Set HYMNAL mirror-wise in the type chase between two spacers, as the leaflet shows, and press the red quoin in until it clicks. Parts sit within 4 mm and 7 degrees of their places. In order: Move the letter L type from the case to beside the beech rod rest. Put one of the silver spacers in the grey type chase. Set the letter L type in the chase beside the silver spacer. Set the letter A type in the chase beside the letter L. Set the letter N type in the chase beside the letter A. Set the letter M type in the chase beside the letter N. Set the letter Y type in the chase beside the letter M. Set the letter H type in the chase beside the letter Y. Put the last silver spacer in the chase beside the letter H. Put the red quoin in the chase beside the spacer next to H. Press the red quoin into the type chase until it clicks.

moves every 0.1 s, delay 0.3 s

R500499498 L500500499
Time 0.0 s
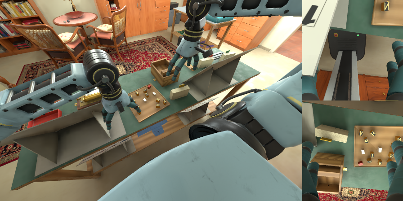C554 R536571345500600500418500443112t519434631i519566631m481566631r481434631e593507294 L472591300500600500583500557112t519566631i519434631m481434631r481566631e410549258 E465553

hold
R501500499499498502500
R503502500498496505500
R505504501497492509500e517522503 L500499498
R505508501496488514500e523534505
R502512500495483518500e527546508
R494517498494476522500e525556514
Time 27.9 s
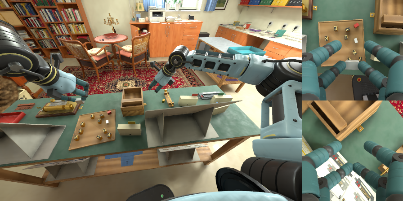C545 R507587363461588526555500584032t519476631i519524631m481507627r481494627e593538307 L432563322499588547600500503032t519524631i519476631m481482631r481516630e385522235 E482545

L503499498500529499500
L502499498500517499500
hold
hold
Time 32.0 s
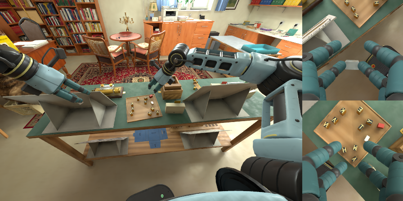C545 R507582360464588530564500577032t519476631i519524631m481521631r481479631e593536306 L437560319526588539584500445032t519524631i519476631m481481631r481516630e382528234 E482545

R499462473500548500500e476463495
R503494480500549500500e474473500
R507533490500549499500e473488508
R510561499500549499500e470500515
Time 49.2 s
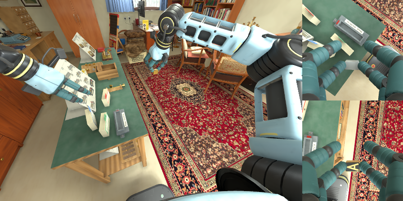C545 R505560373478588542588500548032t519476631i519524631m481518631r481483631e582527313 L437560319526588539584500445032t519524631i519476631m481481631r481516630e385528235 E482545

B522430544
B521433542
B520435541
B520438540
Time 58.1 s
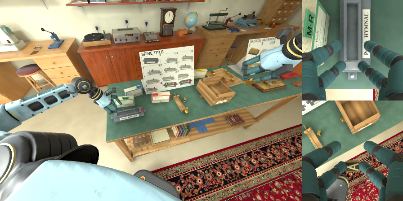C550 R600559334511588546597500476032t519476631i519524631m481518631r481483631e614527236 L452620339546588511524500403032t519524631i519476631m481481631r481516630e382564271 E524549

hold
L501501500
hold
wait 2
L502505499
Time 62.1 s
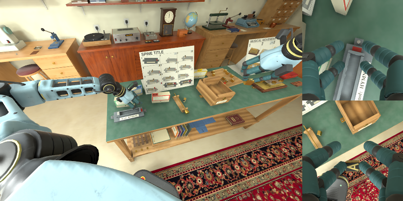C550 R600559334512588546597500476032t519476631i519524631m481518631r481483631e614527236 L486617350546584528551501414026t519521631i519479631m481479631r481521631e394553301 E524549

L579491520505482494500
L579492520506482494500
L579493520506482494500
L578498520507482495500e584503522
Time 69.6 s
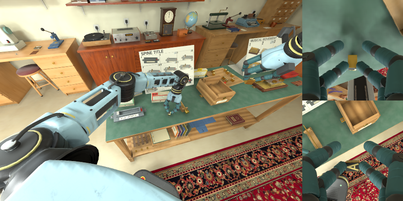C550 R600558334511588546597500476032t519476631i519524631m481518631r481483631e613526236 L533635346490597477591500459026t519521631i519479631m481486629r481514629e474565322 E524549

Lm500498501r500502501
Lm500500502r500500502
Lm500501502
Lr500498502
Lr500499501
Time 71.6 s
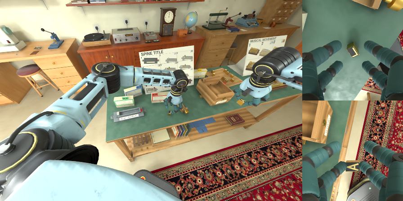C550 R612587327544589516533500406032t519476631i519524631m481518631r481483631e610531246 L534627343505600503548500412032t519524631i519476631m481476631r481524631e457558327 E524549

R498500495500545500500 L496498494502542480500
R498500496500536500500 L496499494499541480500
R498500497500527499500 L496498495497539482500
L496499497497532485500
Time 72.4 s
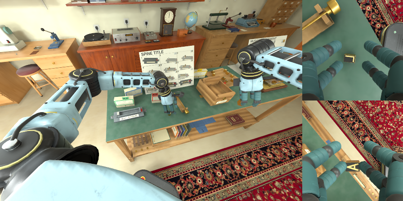C550 R611587325542588480458500409032t519476631i519524631m481518631r481483631e599534260 L533625340542590485465500406032t519524631i519476631m481476631r481524631e438565326 E524549

hold
hold
hold
hold
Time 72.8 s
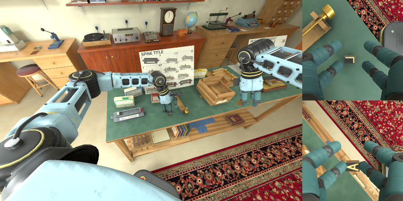C550 R611587325542588480457500410032t519476631i519524631m481518631r481483631e599534260 L533625340543588481459500409032t519524631i519476631m481476631r481524631e437566325 E524549

L500501498
R499501498 L501501498
hold
hold
R500501499
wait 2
L501505500
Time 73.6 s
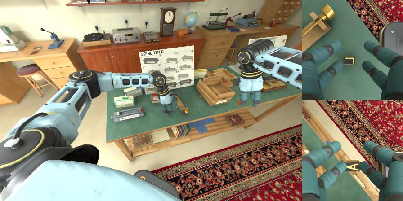C550 R611588325542588480457500410032t519476631i519524631m481518631r481483631e599535260 L533625339543588481459500409032t519524631i519476631m481476631r481524631e438566325 E524549

L503509501
L504513502
L504515502
L502516501
L501516500
L500514499
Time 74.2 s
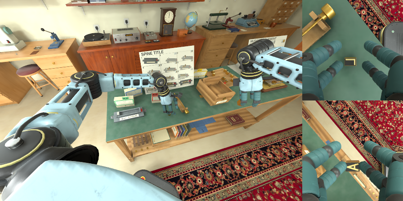C550 R611588325542588480457500410032t519476631i519524631m481518631r481483631e599535260 L534627340543588481459500409032t519524631i519476631m481476631r481524631e439567325 E524549

L499511499
hold
hold
hold
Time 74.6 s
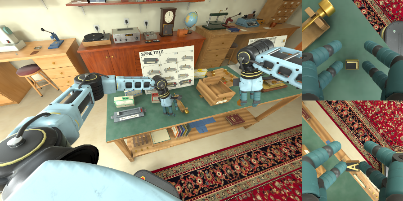C550 R611588325542588480457500410032t519476631i519524631m481518631r481483631e599535260 L535632340543588481459500409032t519524631i519476631m481476631r481524631e440569325 E524549

L500501499
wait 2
Lm500507501r500492501
Lm500515496r500485496
Lr500485496
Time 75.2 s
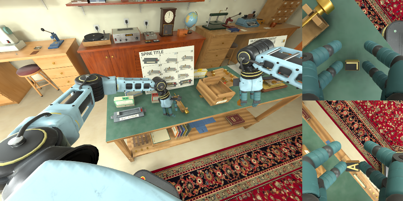C550 R611588325542588480457500410032t519476631i519524631m481518631r481483631e599535260 L535633340543588481459500409032t519524631i519476631m481476631r481524631e440569325 E524549

Lm500515495r500485495
Lm500515495r500485495
hold
hold
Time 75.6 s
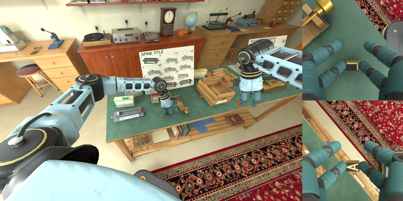C550 R611588325542588480457500410032t519476631i519524631m481518631r481483631e599535260 L535633340543588481459500409032t519524631i519476631m481482631r481517631e440570325 E524549

Lm500514494
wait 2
L499494499e501493502
L500486499
L501473500
L503462501500500501500
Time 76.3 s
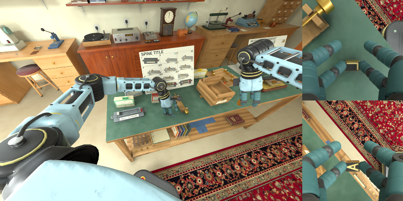C550 R611588325542588480457500410032t519476631i519524631m481518631r481483631e599535260 L535633340543588481459500409032t519524631i519476631m481482630r481517631e440569325 E524549

L512454503
L523450506
L537451510500501500500
L548452513
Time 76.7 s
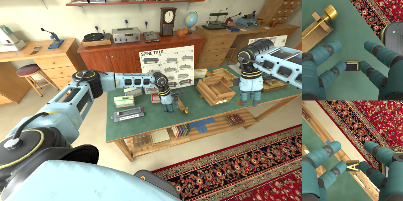C550 R611587325542588480457500410032t519476631i519524631m481518631r481483631e599535260 L536623341543588481459500409032t519524631i519476631m481482630r481517631e440564326 E524549

L553455514500501500500
L552458514500501500500
L543466511
L531474508
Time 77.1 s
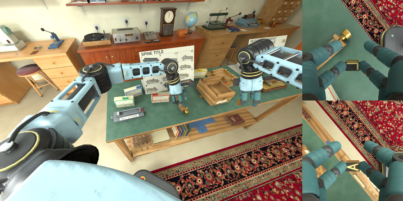C550 R611587325542588480457500410032t519476631i519524631m481518631r481483631e599535260 L549607345542588480458499409032t519524631i519476631m481482630r481517631e455558327 E524549

L518485504
hold
hold
hold
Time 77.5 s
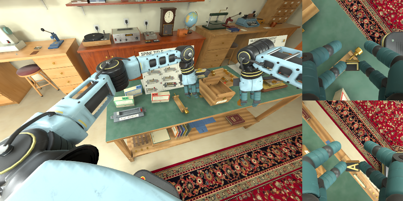C550 R611587325542588480457500410032t519476631i519524631m481518631r481483631e599535260 L561598348542588479457499409032t519524631i519476631m481482630r481517631e469554324 E524549

hold
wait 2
B500501503
B499503511
B498505524
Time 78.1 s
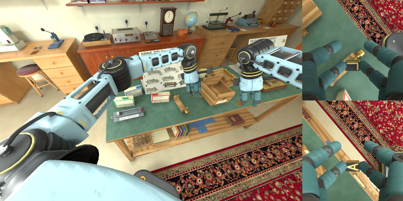C550 R611587325542588480457500410032t519476631i519524631m481518631r481483631e599535260 L562597348542588480458500409032t519524631i519476631m481482630r481517631e470554324 E524549

B496508537
B495512549
B494514559
B494516568
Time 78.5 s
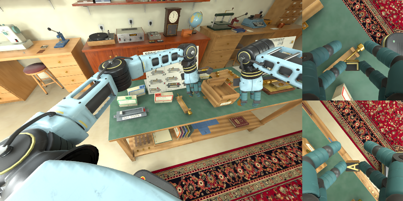C550 R611588325542589480457500410032t519476631i519524631m481518631r481483631e598534260 L561597349542589480458500409032t519524631i519476631m481482630r481517631e469554324 E524549

B493517574
B492518578
B491518581
B491519581
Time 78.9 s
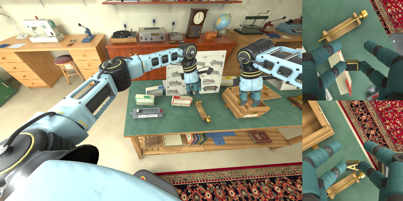C550 R611587325542588480457500410032t519476631i519524631m481518631r481483631e599534259 L562597348542588480458500409032t519524631i519476631m481482630r481517631e470554324 E524549

B492518578
B493517573
B494515566
B494514558
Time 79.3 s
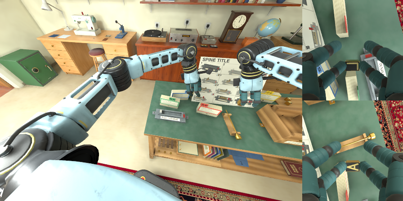C550 R611587325542588480457500410032t519476631i519524631m481518631r481483631e599534259 L562597348542588480458500409032t519524631i519476631m481482630r481517631e470554324 E524549

B495511547
B496508536
B498505523
hold
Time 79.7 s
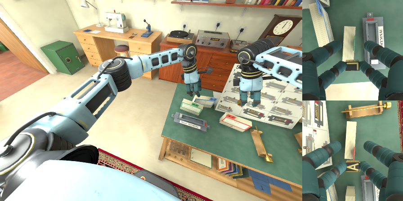C550 R611587325542588480457500410032t519476631i519524631m481518631r481483631e599534259 L562597348542588480458500409032t519524631i519476631m481482630r481517631e471554324 E524549

hold
L501501498
hold
hold
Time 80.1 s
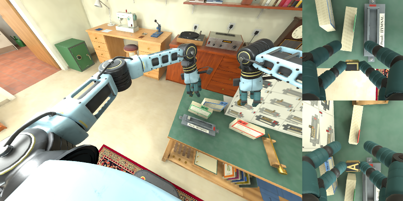C550 R611587325542588480457500410032t519476631i519524631m481518631r481483631e599535260 L562597349542588480458500409032t519524631i519476631m481482630r481517631e471554324 E525549

hold
hold
hold
hold
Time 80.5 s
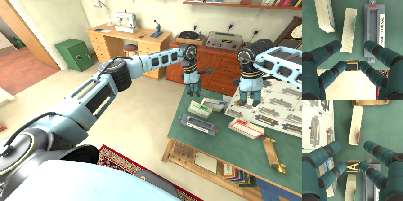C550 R611587325542588480457500410032t519476631i519524631m481518631r481483631e599535260 L562597348542588480458500409032t519524631i519476631m481482630r481517631e470554324 E524549

L500507491
L501516482
L504531466
L506544453
L507553449
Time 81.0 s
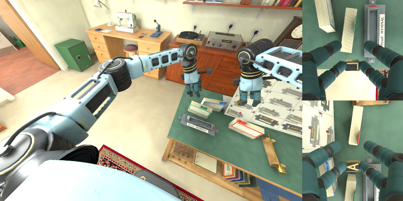C550 R611587325542588480457500410032t519476631i519524631m481518631r481483631e599535260 L562598347542588480458500409032t519524631i519476631m481482630r481517631e469554324 E524549

L507555452
L505546465
L502534478
L500520490
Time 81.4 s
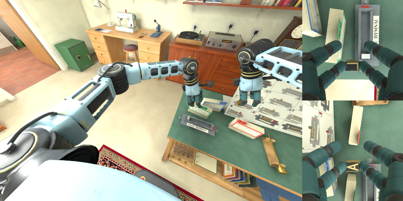C550 R611587325542588480457500410032t519476631i519524631m481518631r481483631e599535260 L564612334542589481458500409032t519524631i519476631m481482630r481517631e467561325 E524549

hold
hold
hold
L499500499
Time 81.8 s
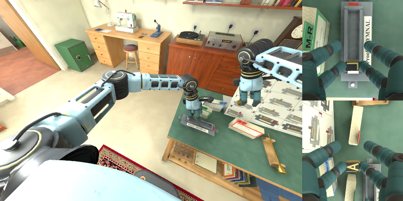C550 R611587325542588480457500410032t519476631i519524631m481518631r481483631e599535260 L565622327542589480458500409032t519524631i519476631m481482630r481517631e467565324 E524549

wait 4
L498500499
hold
hold
hold
L499503500500501500500
L499507500501502500500
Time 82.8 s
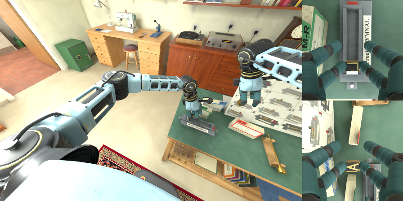C550 R611587325542588480457500410032t519476631i519524631m481518631r481483631e599535260 L565623327542588480458500409032t519524631i519476631m481482630r481517631e467565324 E524549

L499513500
L499516499501502499500
L499516499500502499500
L498514500
L497510500
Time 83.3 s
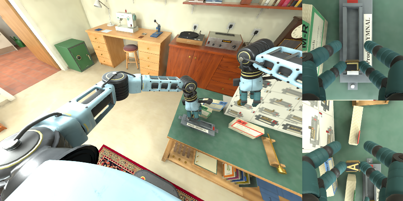C550 R611587325542588480457500410032t519476631i519524631m481518631r481483631e599535260 L565625327542589480456500410032t519524631i519476631m481482630r481517631e467567324 E524549

L497506500
hold
hold
hold
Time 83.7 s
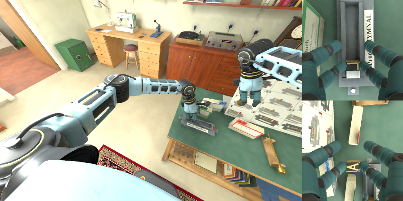C550 R611587325542588480457500410032t519476631i519524631m481518631r481483631e599535260 L565629327542588479455500411032t519524631i519476631m481483630r481518631e467569323 E524549

Lm500495500r500505500
Lm500491500r500509500
hold
L499501499m500493500r500507500
Lm500500501r500501500
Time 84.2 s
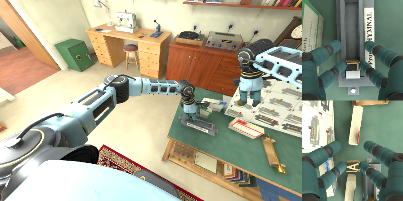C550 R611587325542588480457500410032t519476631i519524631m481518631r481483631e599535260 L565630327542588479455500411032t519524631i519476631m481481630r481519631e467569323 E524549

Lm500502501r500497500
Lm500503501
hold
hold
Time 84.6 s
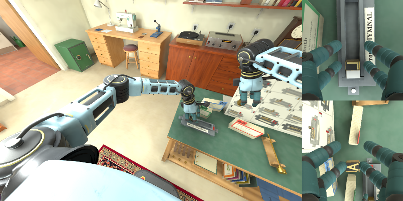C550 R611587325542588480457500410032t519476631i519524631m481518631r481483631e599535260 L565630327542588479455500411032t519524631i519476631m481475630r481526631e467569323 E524549

L499494500500499500500m500499500r500501500
L498486500500497500500m500499500
L492474502500491500500
R498501499 L482465504500482500500
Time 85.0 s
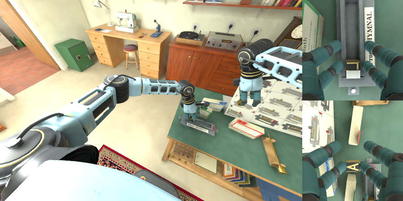C550 R611587325542588480457500410032t519476631i519524631m481518631r481483631e599535260 L564629327542588479455500411032t519524631i519476631m481477631r481523631e467569323 E524549

R491505499 L466460509500470500500
R482511499 L452460513500461500500
R465523499 L440461516500454500500
R451533499 L434462518499451500500e436466499
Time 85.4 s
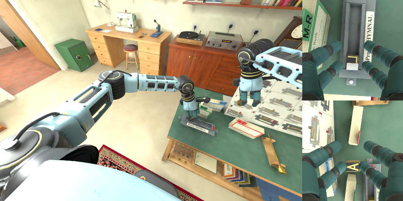C550 R611588325542588480457500410032t519476631i519524631m481518631r481483631e599535260 L560620329545588487470501404032t519524631i519476631m481476631r481524631e460563326 E524549

R440542499 L431462519499450500500e439470494
R434546498 L430463519499449500500
R432548498 L429463519500449500500
R432548498 L429464518500449501500
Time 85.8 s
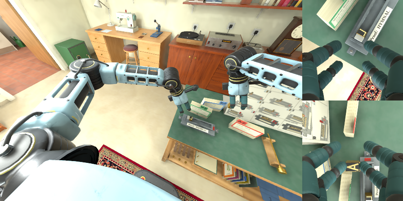C550 R598596325543588480457500410032t519476631i519524631m481518631r481483631e596537263 L541606336546588511522501402032t519524631i519476631m481476631r481524631e439552327 E524549

R440548498 L430464518500449501500
R451545498 L434466517500449501500
R468538498 L445472514500449501500
R482528499 L459480509500449501500e501484498
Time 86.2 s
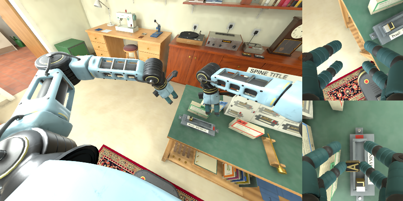C550 R577612325543588480457500410032t519476631i519524631m481518631r481483631e588545270 L518595342534588533570500429032t519524631i519476631m481476631r481524631e423547322 E524549

R493517499 L475488505500450501500e518486506
L486495502500453501500e529488510
L494498500500461502500e529491511
L497500499500471501500
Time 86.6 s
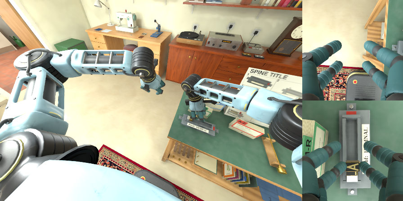C550 R569622325543588479457500410032t519476631i519524631m481518631r481483631e583551273 L503587347512588546597499476032t519524631i519476631m481476631r481524631e420543320 E524549

L498500499500483501500
hold
hold
hold
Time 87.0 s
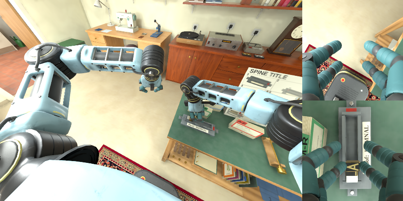C550 R568623325542588480457500410032t519476631i519524631m481518631r481483631e582551273 L500587347494588547599500513032t519524631i519476631m481476631r481524631e427541323 E524549

hold
hold
L501501498
L502501498
R501500499
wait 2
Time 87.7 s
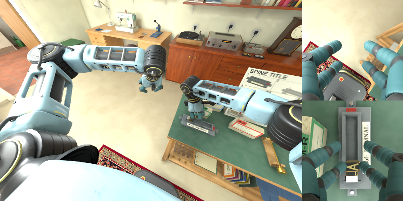C550 R569623325542588480457500410032t519476631i519524631m481518631r481483631e582551273 L500587347493588546599500515032t519524631i519476631m481476631r481524631e428541323 E524549

hold
R501504499
R501508499
R502514499
R502517499
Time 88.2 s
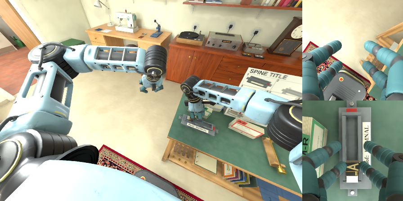C550 R569623325542588480457500410032t519476631i519524631m481518631r481483631e582551273 L501587347493588546599500515032t519524631i519476631m481476631r481524631e428541323 E524549

R501516500
R500513500501499500500
R499509500
R498505500
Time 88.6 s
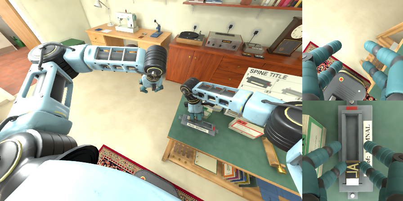C550 R569627325542588480457500410032t519476631i519524631m481518631r481483631e581554273 L501587347493588546599500515032t519524631i519476631m481476631r481524631e428541323 E524549

hold
R499501499
hold
hold
